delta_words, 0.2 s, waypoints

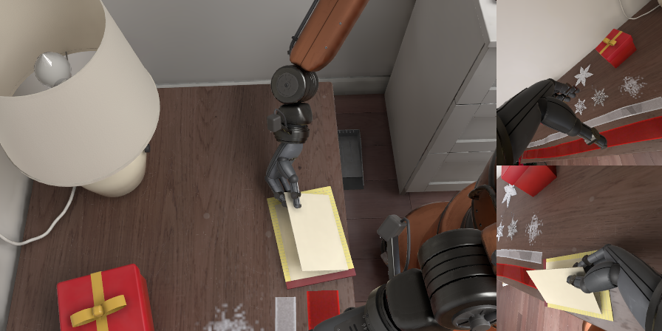R 42 882 353, 37 21 -90, -63 77 -8, 0, tips 13 32 104, 18 44 105, 3 43 105, -11 41 102. L 69 655 83, 0 100 0, 92 0 39, 81, tips 13 10 103, 18 -89 104, 3 -89 105, -11 -90 102. Camera 1693, -4 90 44, 100 5 0

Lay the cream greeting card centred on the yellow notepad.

R left 1 down 1 tipaway 0t500500500i500499499m501499499r500499500 L right 0
